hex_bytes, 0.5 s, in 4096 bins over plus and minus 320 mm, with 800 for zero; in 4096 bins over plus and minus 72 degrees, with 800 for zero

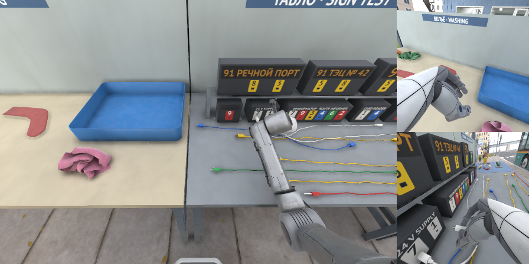R 381 545 577, -6 76 64, 100 4 6, 0, tips 18 43 122, 21 65 123, 7 49 67, -11 46 60. L -640 330 317, 49 77 41, 64 0 -76, 28, tips 15 -29 134, 25 -72 136, 6 -72 135, -11 -73 131. Base. Head 0 46. Camera 1435, 0 72 69, 100 0 0

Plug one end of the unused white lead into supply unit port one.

8577EE93A7C07FD84CFE9800800800800800800800800800800800800800800800800800800BAA800800800800800800800800800800800800800800800800800
